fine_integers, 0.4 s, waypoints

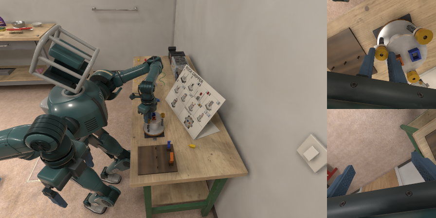R 317 -361 332, 0 0 -100, 0 100 0, 110. L 345 119 141, -1 0 -100, 25 97 0, 25. Base. Camera 606 -522 820, -20 73 -66, 96 29 3
31729,-36106,33240,-6,-31415,8,11000,34523,11933,14076,-3985,-31066,57,2502,0,0,0

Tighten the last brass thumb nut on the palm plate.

31734,-36095,33260,-1,-31412,19,11000,34534,11936,14074,-6235,-30693,48,1371,0,-4,0
